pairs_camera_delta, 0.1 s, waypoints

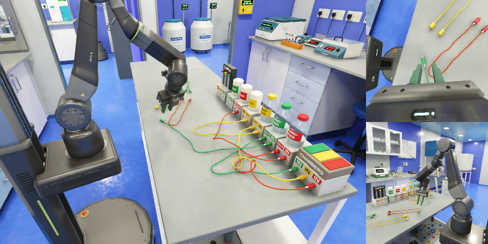R -76 -60 981, -25 55 80, 82 -32 47, 27. Base. Camera 547, -2 -85 -53

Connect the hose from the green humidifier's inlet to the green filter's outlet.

position x=-21 y=+7 z=+17 rotation rx=+0.1 ry=-5.3 rz=-2.7 | base forward=+0 left=+0 turn_left=+0.0
